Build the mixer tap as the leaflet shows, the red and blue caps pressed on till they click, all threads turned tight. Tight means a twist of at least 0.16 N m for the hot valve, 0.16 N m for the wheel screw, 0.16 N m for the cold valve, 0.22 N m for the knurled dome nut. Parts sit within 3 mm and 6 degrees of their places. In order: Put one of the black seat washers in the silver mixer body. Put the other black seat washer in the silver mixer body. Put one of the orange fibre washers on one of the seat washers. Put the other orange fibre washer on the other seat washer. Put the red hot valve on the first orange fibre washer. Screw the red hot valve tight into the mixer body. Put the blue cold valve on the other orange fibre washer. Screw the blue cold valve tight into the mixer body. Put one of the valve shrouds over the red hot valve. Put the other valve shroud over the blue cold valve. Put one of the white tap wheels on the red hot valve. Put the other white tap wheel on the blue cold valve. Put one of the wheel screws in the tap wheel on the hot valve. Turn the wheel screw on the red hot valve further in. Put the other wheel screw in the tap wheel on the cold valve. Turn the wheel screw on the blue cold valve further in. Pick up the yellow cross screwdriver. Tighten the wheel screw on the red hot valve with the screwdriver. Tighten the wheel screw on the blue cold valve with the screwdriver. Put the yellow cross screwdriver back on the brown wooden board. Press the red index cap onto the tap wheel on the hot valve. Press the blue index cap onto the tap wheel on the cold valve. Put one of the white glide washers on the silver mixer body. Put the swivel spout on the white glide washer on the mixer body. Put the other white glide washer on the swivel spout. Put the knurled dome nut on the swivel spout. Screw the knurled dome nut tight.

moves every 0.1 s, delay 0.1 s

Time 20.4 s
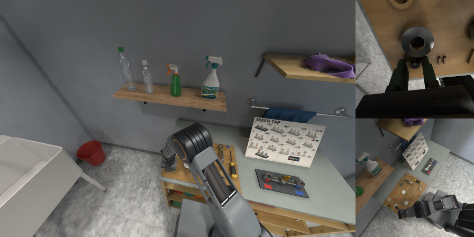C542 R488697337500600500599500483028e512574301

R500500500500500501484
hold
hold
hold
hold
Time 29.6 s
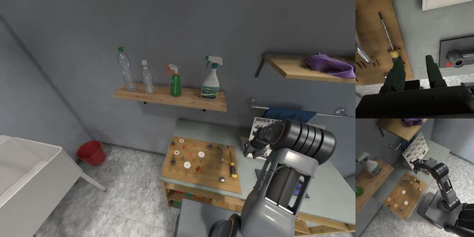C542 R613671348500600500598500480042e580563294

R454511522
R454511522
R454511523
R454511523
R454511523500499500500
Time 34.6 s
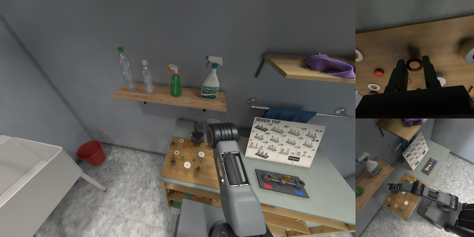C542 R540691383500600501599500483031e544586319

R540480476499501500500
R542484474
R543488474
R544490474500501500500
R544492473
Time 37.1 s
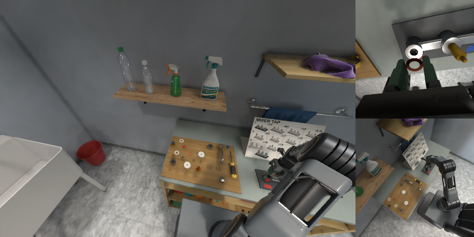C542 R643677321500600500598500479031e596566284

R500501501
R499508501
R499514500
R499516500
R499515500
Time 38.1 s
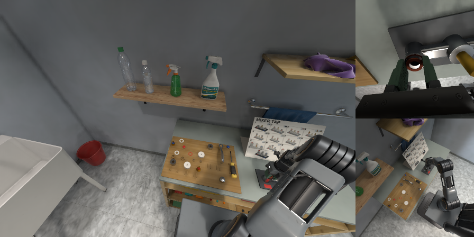C542 R642686321500600500598500478031e599572287

hold
hold
hold
R500500499500500500510
R500500499500500500509
hold
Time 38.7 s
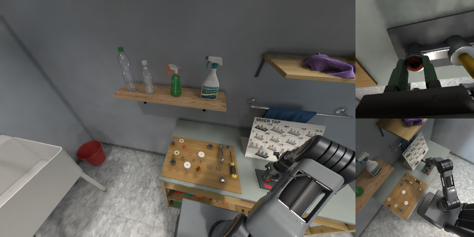C542 R642687321500600500598500478031e599572287

hold
R499498500
R496490502
R491481504
R478479509
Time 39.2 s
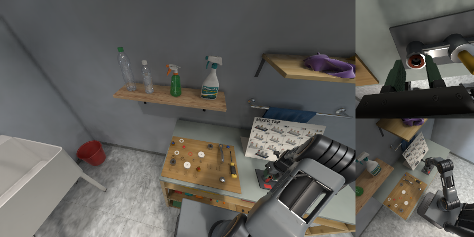C542 R641684321500600500598500478040e598571286

R464482515500499500503
R456489518
R453494518
R452498519
R452501519
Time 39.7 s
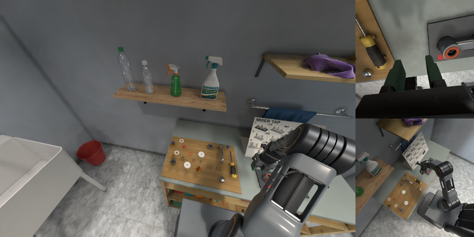C542 R620677330500600500598500479043e586562288

R452503519500499500500
R452504519
R451504519
R451504519
R452504519
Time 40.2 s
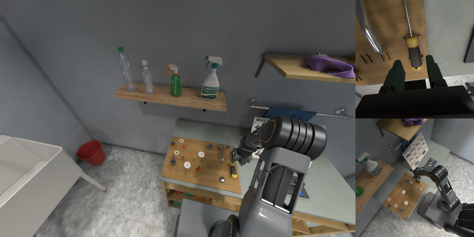C542 R593679340501600500598499480043e573560295

R452504519500499501500
R452504519
R452504519
R452505520
R452505520500499500500
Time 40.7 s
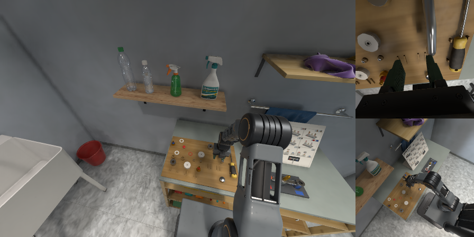C542 R570681350500600500598500481043e560562301

R452504519
R452505519
R453507519
R454510519
R456514518500499501500
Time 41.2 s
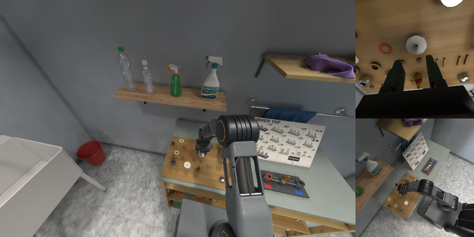C542 R541684361500600500598500481043e546568307

R462517515
R475519510
R487517506
R495510503
hold
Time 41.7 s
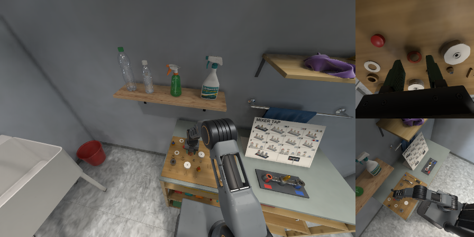C542 R526693367500600500598500482043e536578313

R500500500
hold
R501501499
R501507499
R501513499
R501514499
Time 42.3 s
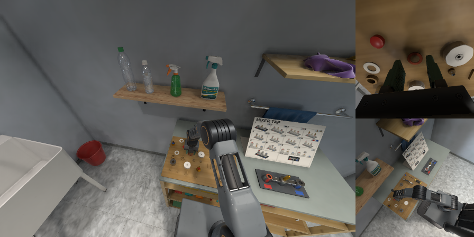C542 R526695367500600500598500482043e536579314

R500511499
R500506500
hold
hold
R500501500500500500482
hold
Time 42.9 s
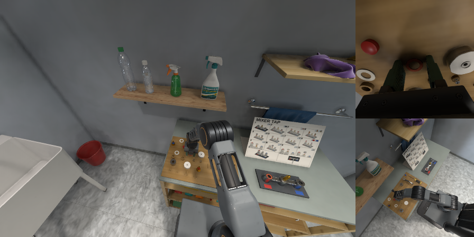C542 R526699367500600500598500482043e536582316

hold
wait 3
R500500500500500500494
hold
hold
R503489499
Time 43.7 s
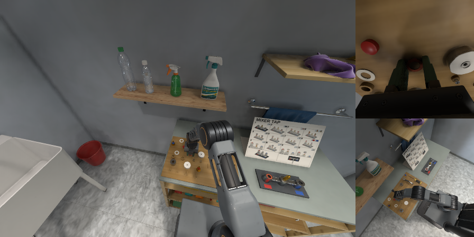C542 R526699367500600500598500482030e536582316

R508477498
R521470493
R535470488
R544474485
R548480483
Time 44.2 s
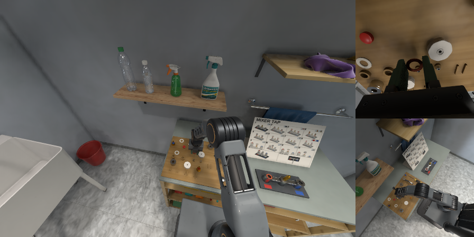C542 R535688364500600501598500482030e541572310

R549485483
R550488483
R552490482500501499500
R552492482
R552494482
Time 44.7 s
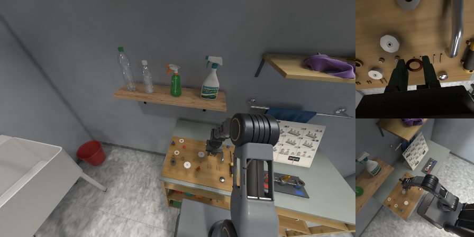C542 R562679354500600501598500482030e555562303

R552495482
R552495483
R552495483499501500500
R552495483
R552496482
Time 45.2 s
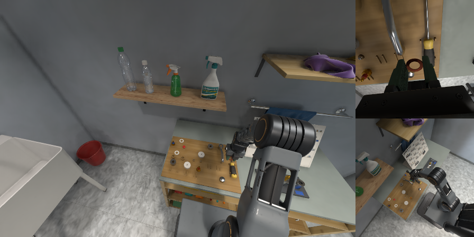C542 R590676344500600500598500481030e570560296

R552496482
R552496483
R553495483
R552495483500501500500
R552495482
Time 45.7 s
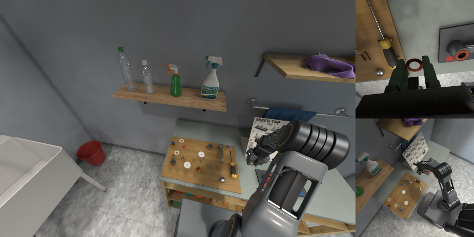C542 R619674335500600500598500481030e583561290

R552496482
R552496483500500499500
R552496483
R552495483
R552496483500501499500
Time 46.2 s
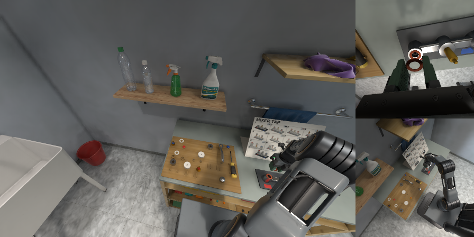C542 R647671325500600500598500480030e596567284

R552497482
R551500482
R549505483
R545510485
R531514490
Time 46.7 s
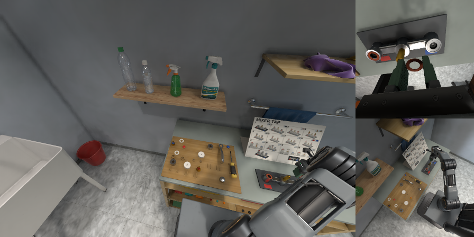C542 R675671315500600500598500479030e610580280

R517516495500501500500
R506511499
hold
hold
hold
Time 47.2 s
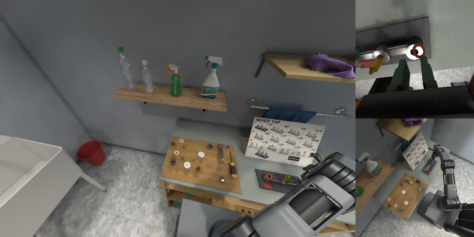C542 R684676312500600500598500478024e615590279

hold
R500500500
hold
hold
hold
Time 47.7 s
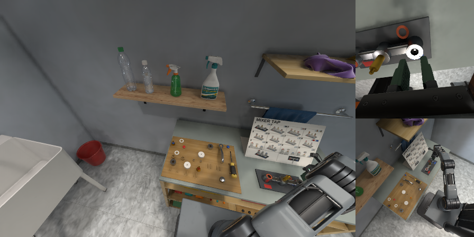C542 R684676312500600500598500478024e615590279

hold
R497504511500500500518
R494509522
R493512526
R494513523
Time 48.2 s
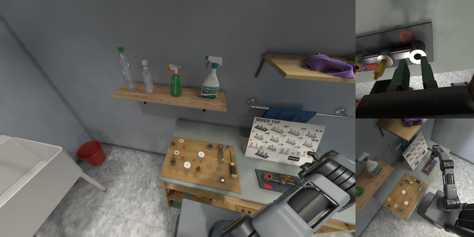C542 R683678316500600500598500478024e615592281

R496515516
R497515509
R499509504
hold
R500500500
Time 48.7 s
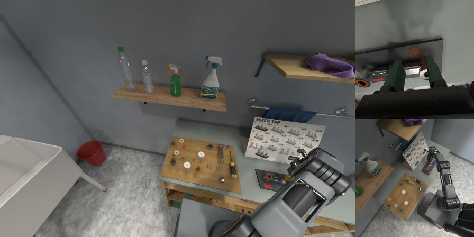C542 R681685324500600500598500478042e615599285

hold
R500501500
R500510500
R500520500
R500525500
R499522500
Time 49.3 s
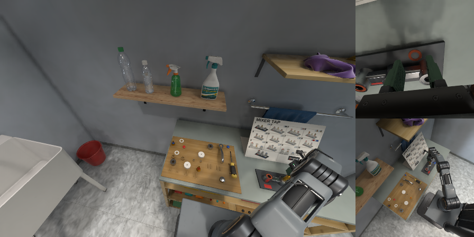C542 R681690324500600500598500478042e615602286

R499517500
R500513500
R500507501
R500502500
hold
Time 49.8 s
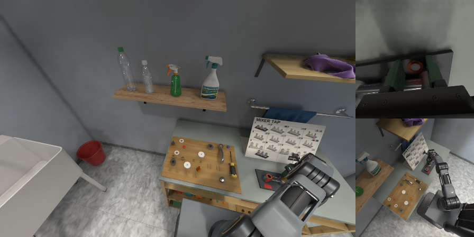C542 R681698324500600500598500478042e616609286

R500500500501500500483
R500500500
hold
hold
hold
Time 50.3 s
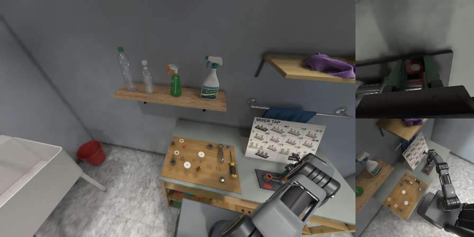C542 R681698324500600501598500478030e616608286

hold
hold
hold
R499500500
R499499500500500500517
hold
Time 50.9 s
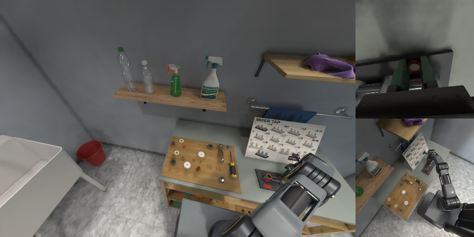C542 R681698324500600501598500478025e616608286

hold
hold
hold
hold
hold
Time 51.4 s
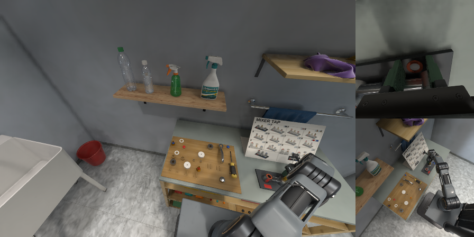C542 R681698324500600501598500478042e616608286

R500501500
R500502500
R499502500
hold
R500500501
hold
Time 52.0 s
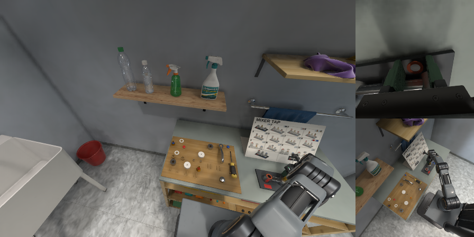C542 R680698324500600501598500478042e616608286

R500501500500500500483
hold
hold
hold
hold
hold
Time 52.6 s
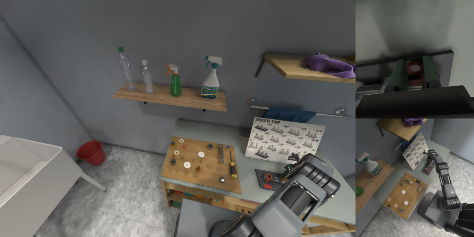C542 R681698324500600501598500478029e616608286

hold
R500500500500500500495
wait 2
R500491500
R500482500
R500475500
R500474499
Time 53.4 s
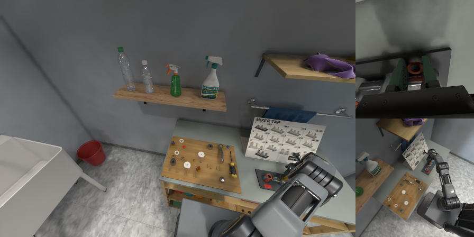C542 R681695324500600501598500478029e616605286

R502476494
R504479489
R506479483
R508479479
R507483481
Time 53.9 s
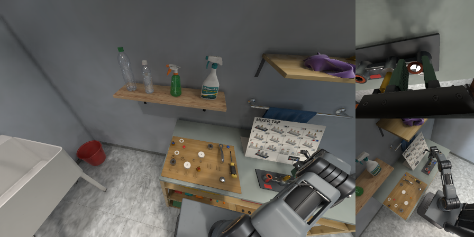C542 R682682319500600501598500478029e615595283

R505489487
R503494494
hold
hold
hold
